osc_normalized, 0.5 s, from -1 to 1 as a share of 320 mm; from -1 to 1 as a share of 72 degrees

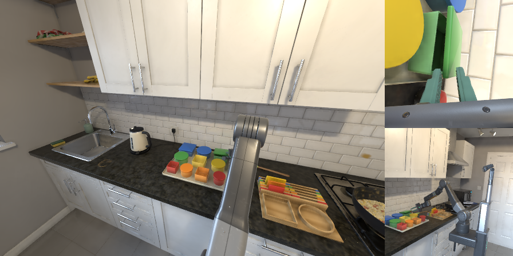R 772 -16 112, 82 37 -44, 40 18 90, 21. Base. Camera -78 24 691, 88 25 -40, 27 -96 0

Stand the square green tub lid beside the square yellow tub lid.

[0.000, 0.000, 0.001, -0.002, -0.004, 0.000, 0.99, 0.000, 0.000, 0.000]
